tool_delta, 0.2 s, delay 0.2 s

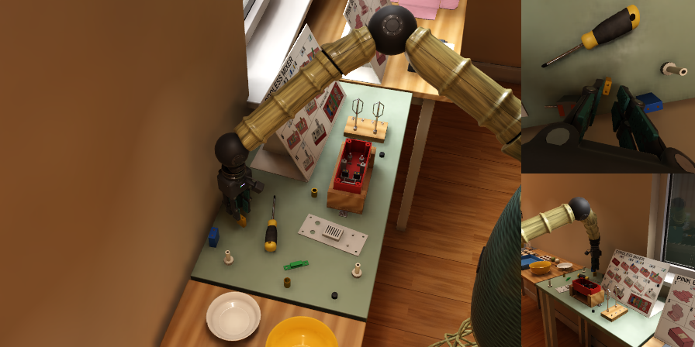R -112 1317 1066, 0 100 0, -71 0 -70, 25. Base. Camera 1393, -3 74 67, 100 4 0

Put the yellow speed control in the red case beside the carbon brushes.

R505497521500500495500 B500500500
